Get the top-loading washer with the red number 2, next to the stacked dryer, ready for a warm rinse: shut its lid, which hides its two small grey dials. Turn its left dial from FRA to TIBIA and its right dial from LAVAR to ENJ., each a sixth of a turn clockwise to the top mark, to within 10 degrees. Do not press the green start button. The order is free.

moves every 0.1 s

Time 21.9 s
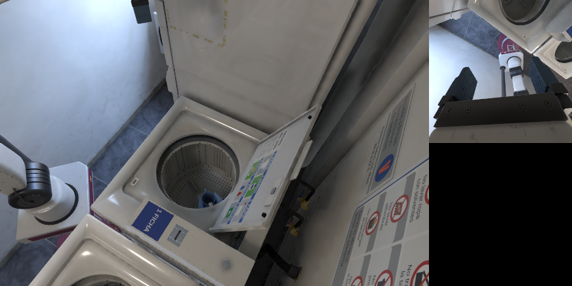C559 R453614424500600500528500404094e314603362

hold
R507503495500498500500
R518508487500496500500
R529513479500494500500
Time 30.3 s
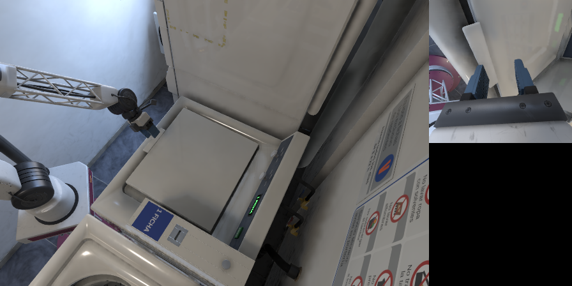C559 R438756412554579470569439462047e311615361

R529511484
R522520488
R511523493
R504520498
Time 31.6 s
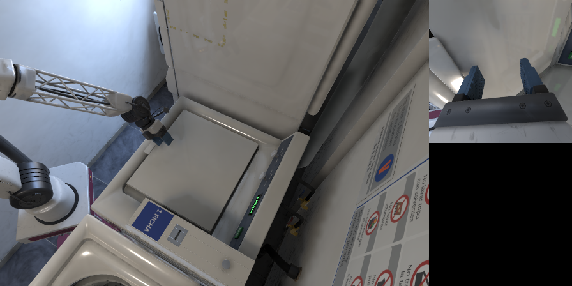C559 R452759405555577468570437467064e320616366

R544481482486491500500
R549491480485490500500
R551497480484490499500
R552497481484489499500
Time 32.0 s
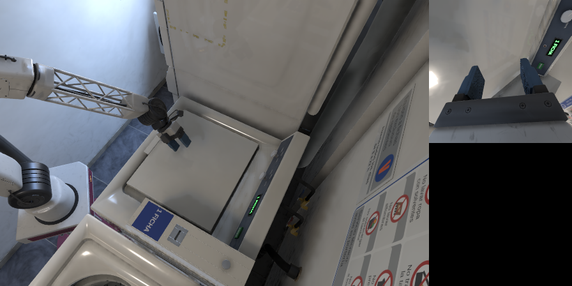C559 R473754397560569460573432492064e332617370

R552498481483489500500
R552498481483490499500
R552499480484490499500
R552498481484489499500
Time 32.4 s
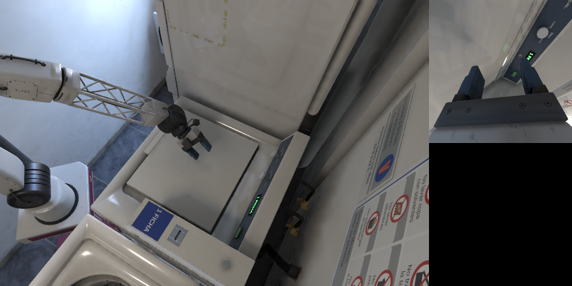C559 R495754388567559455572434520064e348621373

R552498481484489499500
R551498481484489500500
R551498482484489500500
R552498482484490499500
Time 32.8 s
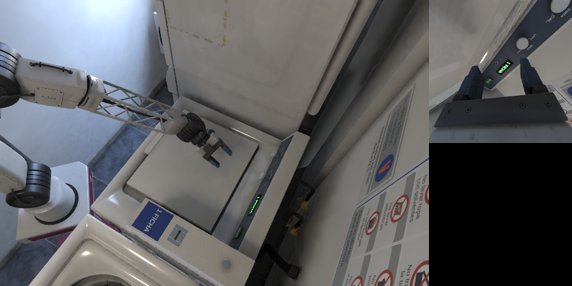C559 R517753381574548453567442546064e363626374

R552499481484490499500
R552501481484489499500
R551503480488491499500
R549506480492495500500
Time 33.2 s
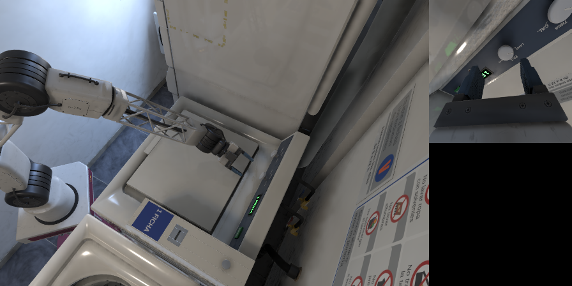C559 R539753372580539455559452565064e379633373

R543509481496498500500
R535512483
R526511487
R518508491
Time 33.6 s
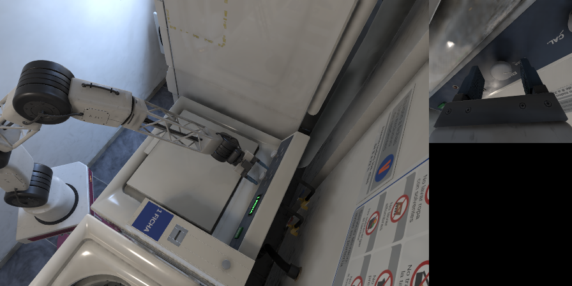C559 R553758365581538455559454566064e391640371

R509504495
R503501498
hold
hold
R500500500500500500460
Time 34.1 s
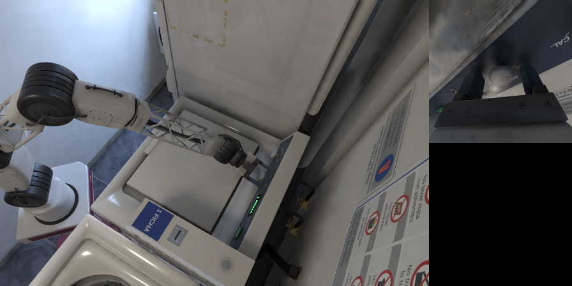C559 R555758364581538455559454566064e394641371

hold
hold
hold
hold
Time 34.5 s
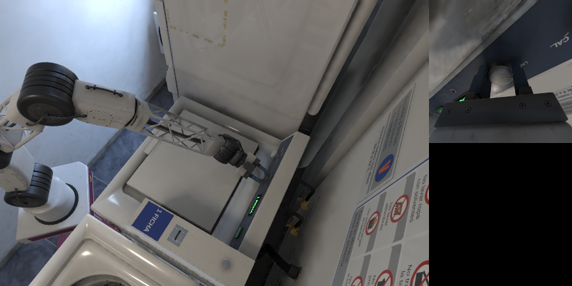C559 R555758364581538455559454566038e394641371

hold
R500501500502500499500
R500501500510504494500
R500500500520509488500
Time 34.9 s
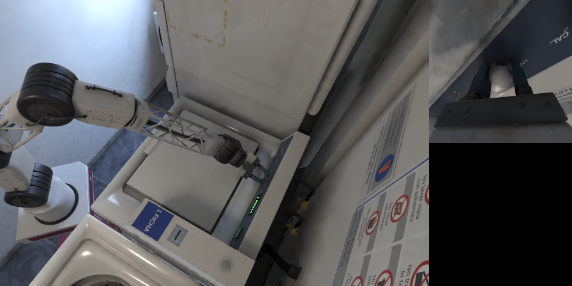C559 R555758364581538455559444559038e393642371

R500501500530514483500
R500501500536516480500
R500501500536517480500
R499501500534516481500
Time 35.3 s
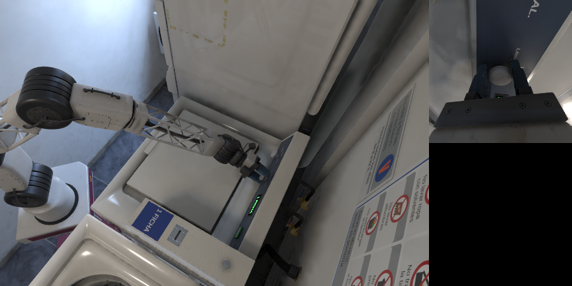C559 R555758364581537455549414516038e391645371

R499501500528513484500
R499501500520509489500
R499501500511505494500
hold
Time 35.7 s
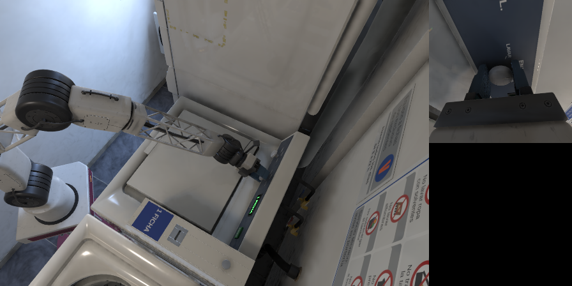C559 R555758364581537455533407482038e389647370

hold
R499501500500500500526
hold
hold
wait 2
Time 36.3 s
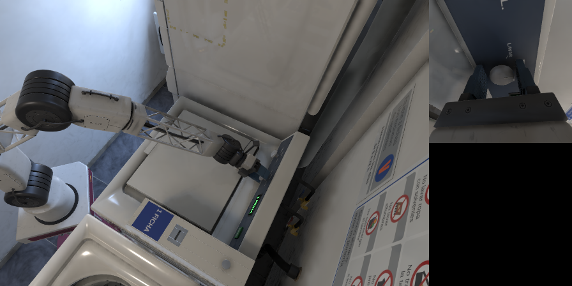C559 R555759364581537455533407482057e389647370

hold
R499499501499500501500
R493496505494497504500
R488493511488494507500
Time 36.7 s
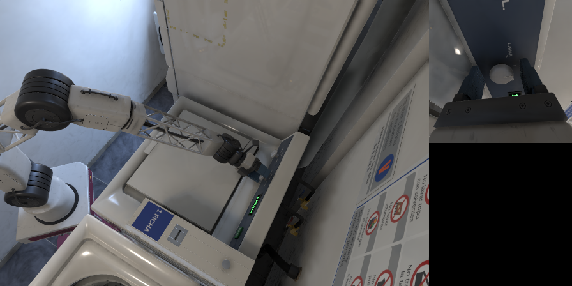C559 R554758365581538455534407484064e388646371

R489492518485493508500
R494492525485493508500
R502495531484493509500
R510496535484493509500
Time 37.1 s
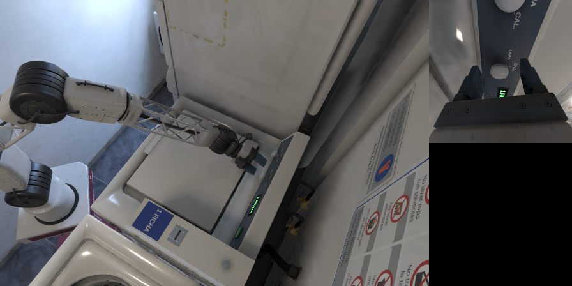C559 R551754375581537455547412511064e387643375

R516500537484493509500
R519500534484493509500
R521502529484492509500
R522502521485492508500
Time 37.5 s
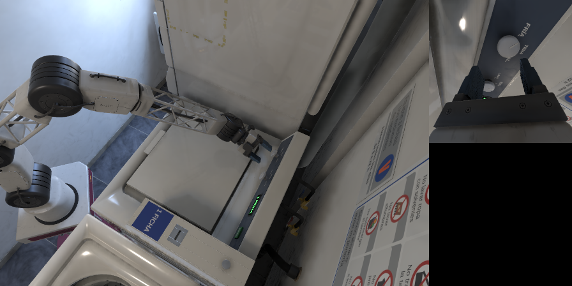C559 R559755390581538455555425537064e395644381

R522505511485493508500
R520507501484493509500
R517507495484492509500
R514506493486493508500
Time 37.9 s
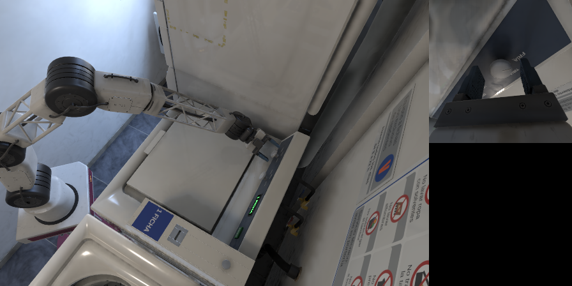C559 R566757392581538455559441556064e403648383

R508504496491496505500
hold
R500500500
hold
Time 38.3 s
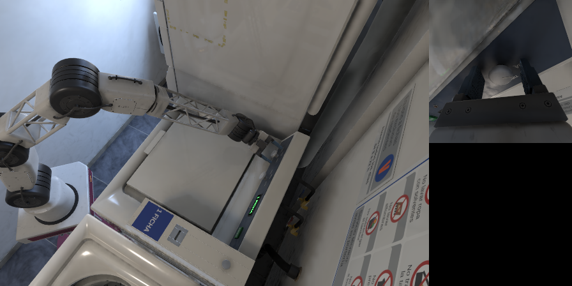C559 R569758390581538455559451565064e405649383

R500500500500500500460
hold
hold
hold
hold
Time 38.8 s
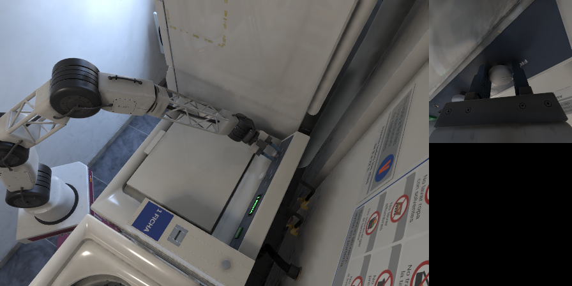C559 R569758391581538455559452565038e405649383

hold
R500500500502500499500
R500500500511504494500
R500500500521509488500
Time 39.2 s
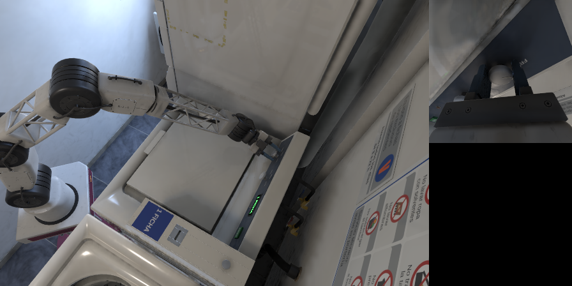C559 R569758391581538455559446560038e405649383

R500500500529514483500
R500500500535516480500
R500500500536516480500e497504499
R500500499534516481500
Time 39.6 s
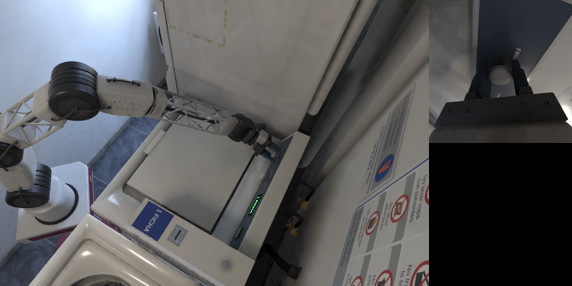C559 R569758391581537455547413513038e403651383

R500500500527513485500
R500500500520509489500
R500500500511505494500
hold
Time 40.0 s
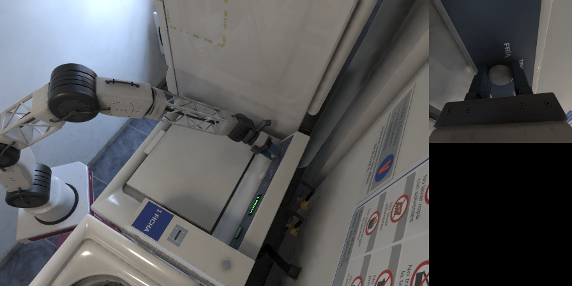C559 R569758391581537455531407480038e402653382

hold
R500500500500500500526
hold
hold
hold
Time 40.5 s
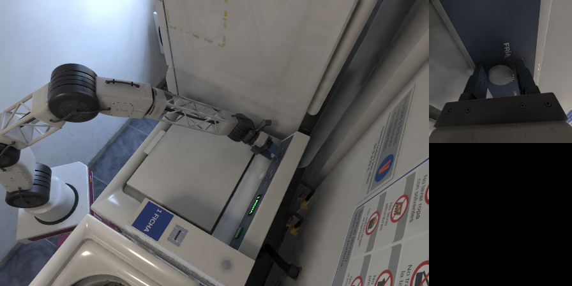C559 R569758391581537455531407479057e402653382

hold
hold
R498499500
R490496505497499502500
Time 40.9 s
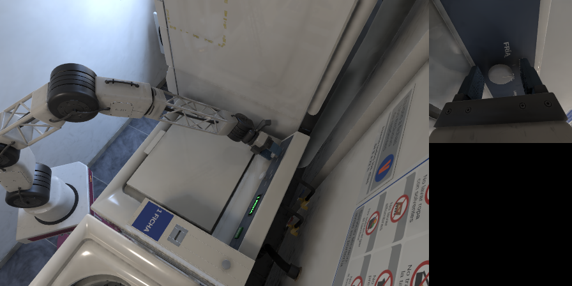C559 R569758391581537455532407480064e402653382

R481491510494497503500
R471486514491495505500
R465482514488494507500
R463479507486494508500
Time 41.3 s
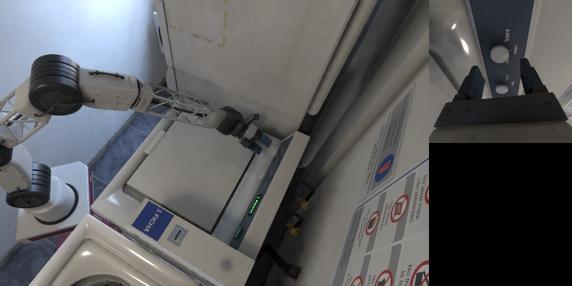C559 R558752396581537456539408494064e393645383

R462478498485494508500
R463478490486494508500
R465477484486494508500
R467477479486494508500
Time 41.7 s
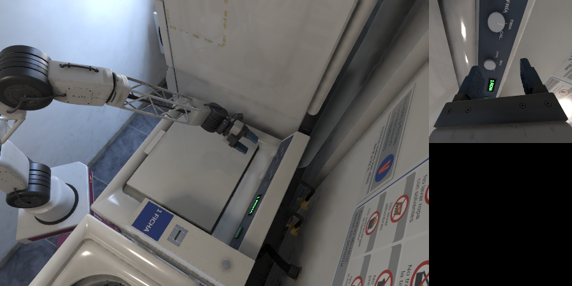C559 R542743392581537455549414517064e378635379

R469478478486494508500
R475483481488495507500
R481487485491496505500
R490493491495498503500
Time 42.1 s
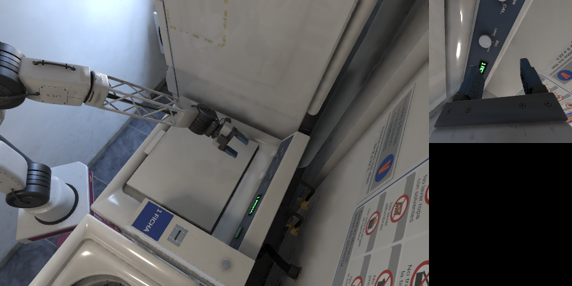C559 R530734384581537455554424536064e365628374

R497498497
hold
hold
hold
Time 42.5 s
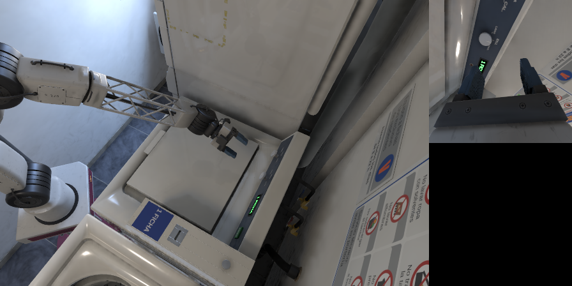C559 R530735384581537455555425537064e365627374

hold
hold
hold
hold
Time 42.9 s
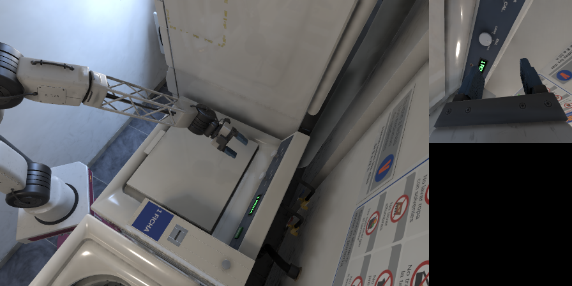C559 R530735384581537455555425537064e365627374

done
